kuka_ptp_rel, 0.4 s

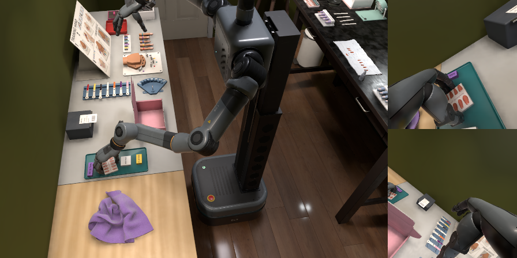R joints 49 76 -14 119 -106 95 -136, 487 -200 431, 0 0 -100, 100 0 0, 96, tips 17 -13 122, 29 106 123, 6 107 125, -18 107 121. L joints 40 40 -64 78 19 -55 77, 662 199 20, 0 0 -100, -97 -24 0, 55, tips 17 -10 124, 27 -82 124, 6 -82 124, -16 -82 121. Torso joints 780. Base. Camera 435 1072 1218, -12 -64 -76, -99 17 1

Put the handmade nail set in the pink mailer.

R: PTP_REL {A1 -0.28, A2 0.10, A3 0.10, A4 0.32, A5 -0.03, A6 -0.13, A7 0.18}
L: PTP_REL {A1 0.14, A2 5.92, A3 0.98, A4 10.28, A5 2.63, A6 -4.02, A7 -1.16}
L: GRIP(40.7)
SET_torso({t1 1.7})
